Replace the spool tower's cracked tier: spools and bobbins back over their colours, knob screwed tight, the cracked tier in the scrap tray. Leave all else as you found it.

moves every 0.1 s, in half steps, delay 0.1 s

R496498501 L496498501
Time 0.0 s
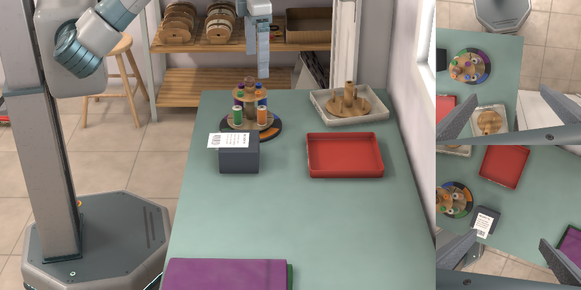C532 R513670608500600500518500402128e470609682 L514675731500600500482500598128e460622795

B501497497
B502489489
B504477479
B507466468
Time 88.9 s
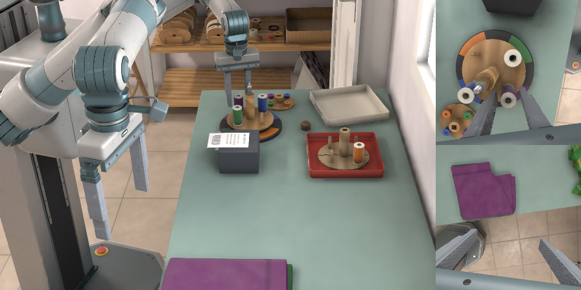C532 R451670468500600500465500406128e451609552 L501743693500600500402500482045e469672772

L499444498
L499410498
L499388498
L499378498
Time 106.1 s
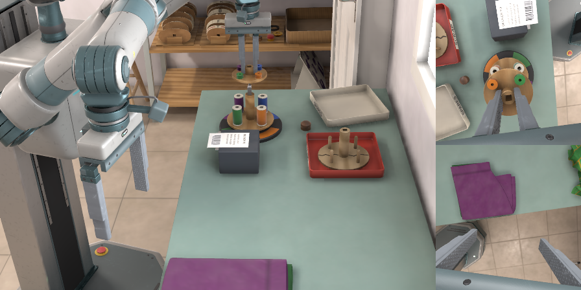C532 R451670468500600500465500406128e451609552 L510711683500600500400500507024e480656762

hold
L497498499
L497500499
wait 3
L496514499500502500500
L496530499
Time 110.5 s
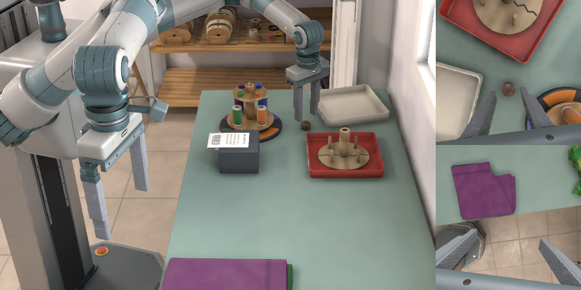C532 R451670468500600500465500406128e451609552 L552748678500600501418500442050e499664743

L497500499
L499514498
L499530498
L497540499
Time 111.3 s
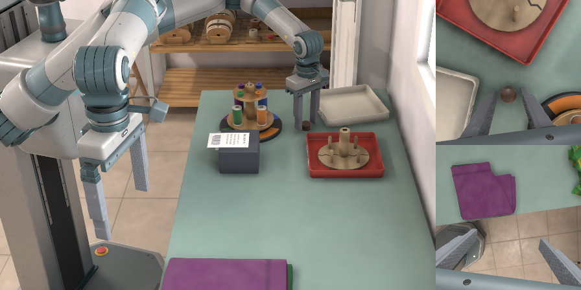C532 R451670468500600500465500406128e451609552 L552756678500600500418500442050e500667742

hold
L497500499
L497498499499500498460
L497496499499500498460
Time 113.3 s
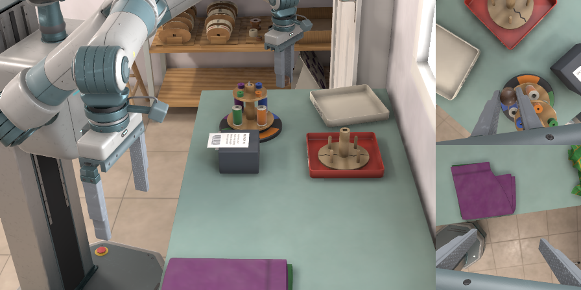C532 R451670468500600500465500406128e451609552 L533718680501600500439500421031e489655752

L392472514501452502500
L394490513501452502500
L408500510501458502500
L426504508501466502500
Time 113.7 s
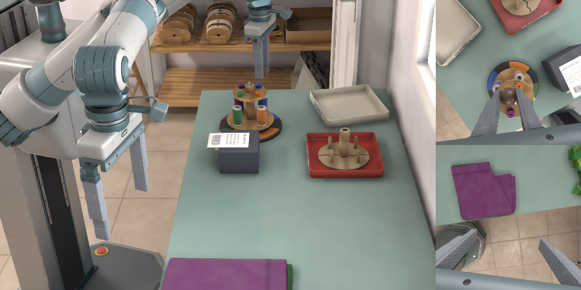C532 R451670468500600500465500406128e451609552 L517713682501600500462500408031e482654759

L453502504
L475500503501490502500
hold
hold
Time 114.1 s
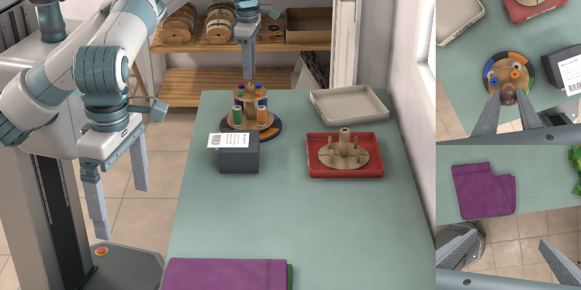C532 R451670468500600500465500406128e451609552 L509714683500600500473500404031e479656762

hold
L499510498
L499522498
L499530498
L497528499
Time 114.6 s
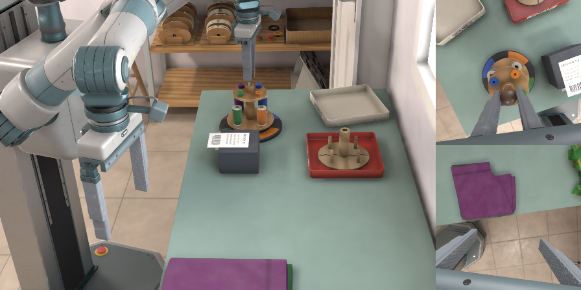C532 R451670468500600500465500406128e451609552 L510715683500600500473500404031e480656762

L497524499
L497520499
hold
L497506499
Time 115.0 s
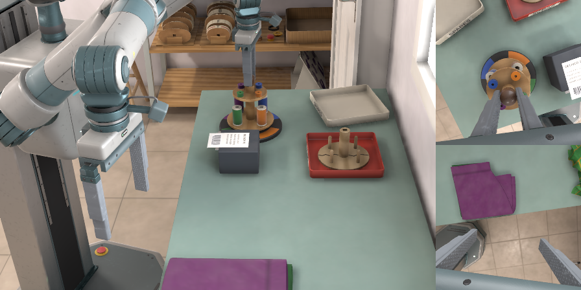C532 R451670468500600500465500406128e451609552 L510720683500600500473500404031e480658762

hold
hold
L497500499499544498500e498494501
L497500499499588498500
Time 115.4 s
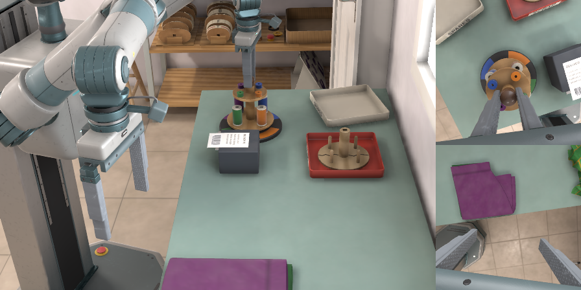C532 R451670468500600500465500406128e451609552 L510720683500600500473500404031e480659762

L497500499500622500500
L497500499500636500500
L497500499500640500500e504508499
L497502499500640500500
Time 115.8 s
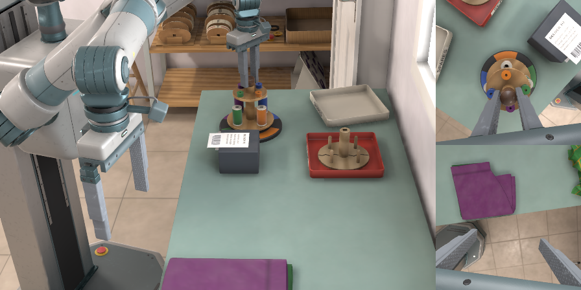C532 R451670468500600500465500406128e451609552 L510720683500600500427500432031e480659762

L499502498500640500500
L500502500500640500500e502502499
L500502500500642500500
L500502500500642500500
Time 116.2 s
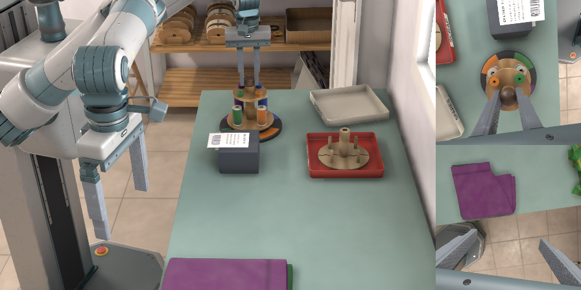C532 R451670468500600500465500406128e451609552 L509721683500600500401500513031e480660762

L500502500500642500500
L500502500500640500500e504504499
L500502500500640500500
L500502500500640500500
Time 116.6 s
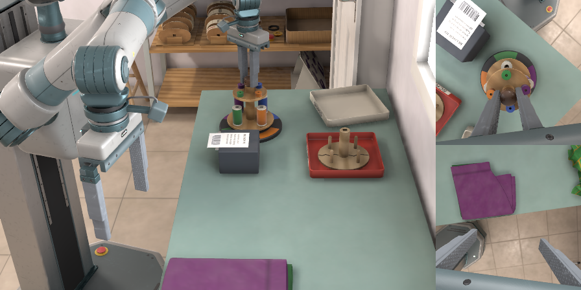C532 R451670468500600500465500406128e451609552 L509721683500600500439500579031e480661762

L502502499500642500500
L502502499500642500500e504504499
L501502497499642498500
L501502497499642498500
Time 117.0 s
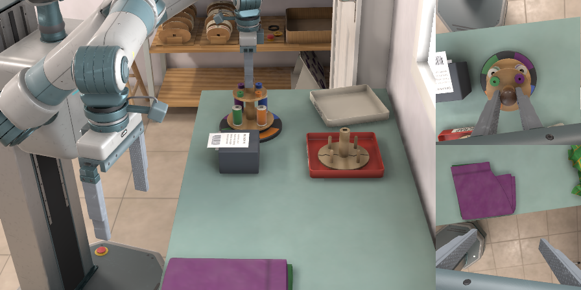C532 R451670468500600500465500406128e451609552 L509721683499600500513500599031e480662762

L501502497499642498500e503500497
L501502497499634498500
L501502497499598498500
hold
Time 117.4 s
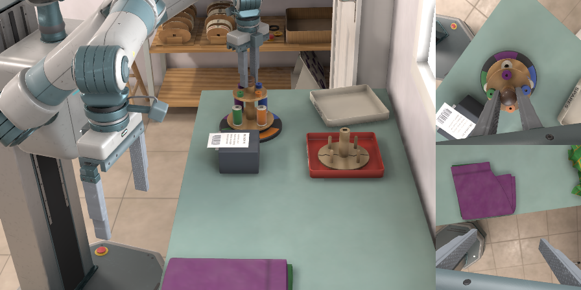C532 R451670468500600500465500406128e451609552 L509721683499600500573500569031e481662762

hold
hold
hold
hold
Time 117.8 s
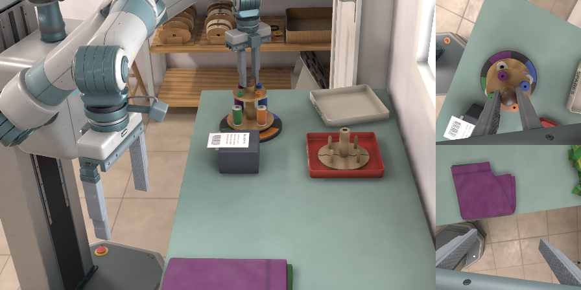C532 R451670468500600500465500406128e451609552 L509721683499600501587500550031e481662762

L501502497500500500515
hold
L499500498
hold
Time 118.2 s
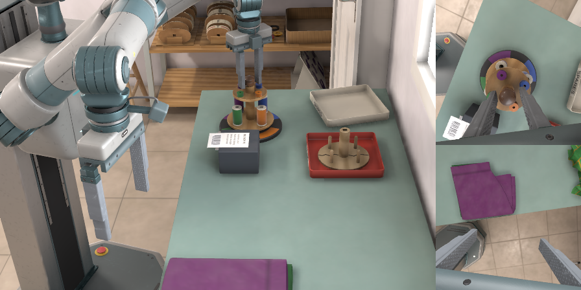C532 R451670468500600500465500406128e451609552 L510721683499600501587500550046e481662762

L496496499499476498500
L496496499499434498500
L497498499499394498500
L497498499500370500500e501494497
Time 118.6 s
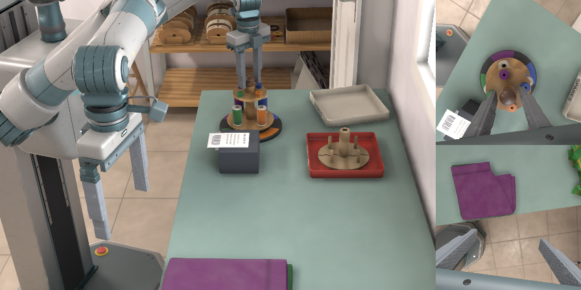C532 R451670468500600500465500406128e451609552 L510721683500600500576500566046e481662762

L497498499500362500500
L497496499500358500500
L497496499500358500500e499490498
L497496499500356500500
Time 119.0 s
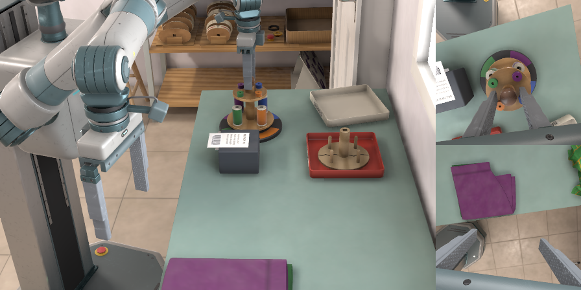C532 R451670468500600500465500406128e451609552 L510721683500600500509500600046e480662762

L499496498500356500500
L499496498500358500500
L497498499500358500500e501494497
L497498499500358500500
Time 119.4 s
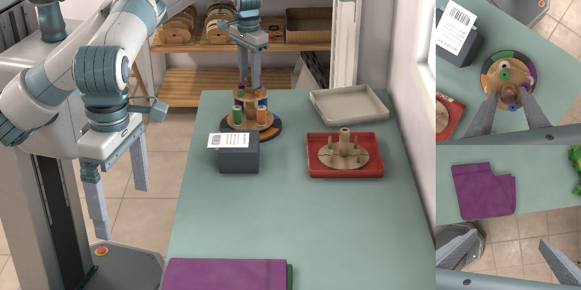C532 R451670468500600500465500406128e451609552 L510721683500600500434500576046e480661762

L497498499499356498500
L497498499500356500500e499492498
L497496499500358500500
L497496499500358500500
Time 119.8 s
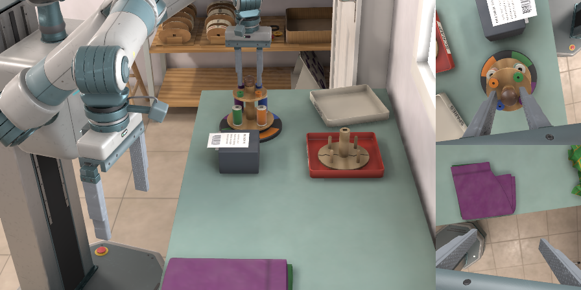C532 R451670468500600500465500406128e451609552 L510721683500600500401500515046e480660763

L497496499500358500500
L497498499500358500500e501492497
L497498499500358500500
L497496499502356499500
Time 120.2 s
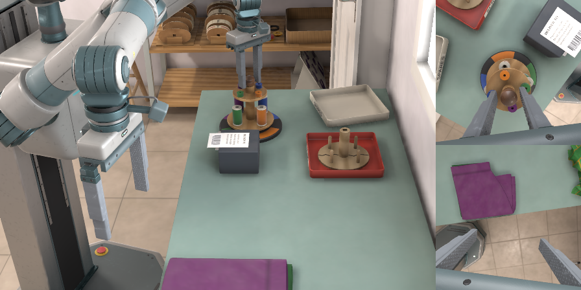C532 R451670468500600500465500406128e451609552 L510721683500600500426500432046e480659763

L497498499502356499500e504492494
L497496499502356499500
L497498499500358500500e499488498
L497496499500358500500
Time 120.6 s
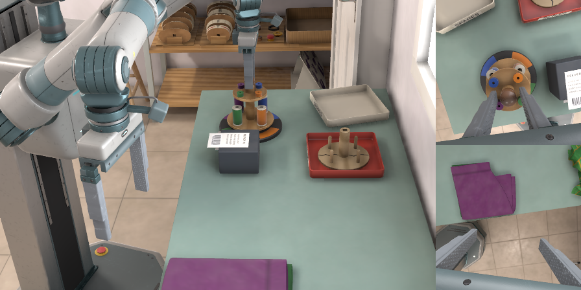C532 R451670468500600500465500406128e451609552 L510721683500600500498500400046e480658762

L497496499500358500500
L497496499500358500500
L497498499500380500500e499490498
L497498499500424500500
